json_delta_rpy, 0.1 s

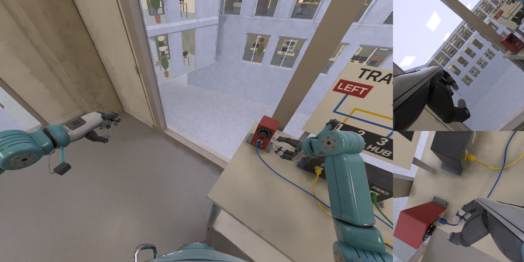R 489 -339 147, 79 45 -40, -27 -33 -90, 28, tips 15 25 125, 24 68 126, 6 68 125. L 467 291 253, 52 -24 -82, -66 50 -56, 16, tips 17 -25 107, 17 -68 108, 6 -43 74. Base. Head 0 46. Camera 121 0 605, 69 0 -72, 0 -100 0

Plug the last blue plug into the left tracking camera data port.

{"right": {"position": {"x": -15.4, "y": 8.8, "z": 8.3}}}
